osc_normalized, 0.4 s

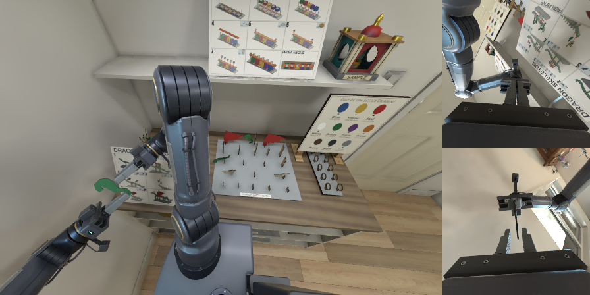R 327 -293 329, 61 77 -18, -60 60 53, 23. L 315 -254 275, -64 -76 14, 60 -60 -52, 3. Base. Head -86 49. Camera -22 -79 761, 5 -65 -76, -100 -7 0

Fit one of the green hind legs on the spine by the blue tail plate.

[-0.155, -0.112, 0.011, -0.204, 0.235, 0.193, 0.67, -0.082, 0.060, -0.116, 0.259, -0.238, -0.148, 1.00, 0.000, 0.000, 0.000, 0.000, 0.000]
